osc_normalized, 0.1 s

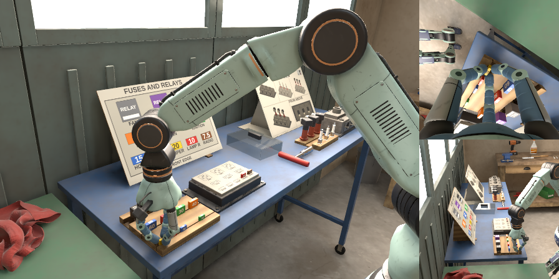R 456 192 34, -6 1 -100, 96 -27 -6, 9, tips 0 -12 147, 11 7 147, -11 7 147. Base. Camera 107 652 507, 43 -82 -38, -88 -48 4

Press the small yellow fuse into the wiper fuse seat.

[0.000, 0.000, -0.003, 0.000, 0.000, 0.000, 1.00, 0.000, 0.044, -0.026, -0.051, -0.030, -0.038, 0.054, -0.030, -0.038, 0.000, 0.000, 0.000]
